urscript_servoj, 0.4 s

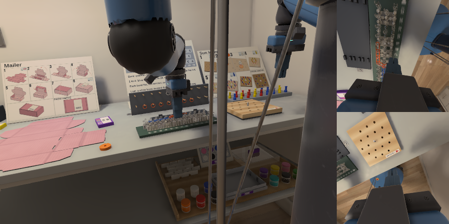R joints -5 -2 119 -1 -109 5, 435 -187 163, 14 0 -99, 0 -100 0, 2. L joints -8 -6 104 0 -97 -68, 396 170 57, 0 0 -100, -97 -24 0, 1. Torso joints 755. Base. Camera -223 172 250, 96 4 -28, 2 -100 -8
servoj([-0.0903, -0.0359, 2.0709, -0.0151, -1.8951, 0.0809]) # right
rq_move(251) # right
servoj([-0.1432, -0.1056, 1.8098, 0.0011, -1.7000, -1.1837]) # left
rq_move(252) # left
set_torso([0.755])
set_base([0.000, 0.000, 0.0000])

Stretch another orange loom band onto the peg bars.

servoj([-0.0902, -0.0371, 2.0729, -0.0151, -1.8954, 0.0808]) # right
rq_move(239) # right
servoj([-0.1450, -0.1294, 1.8344, 0.0011, -1.7000, -1.7707]) # left
rq_move(241) # left
set_base([0.000, 0.000, -0.0001])
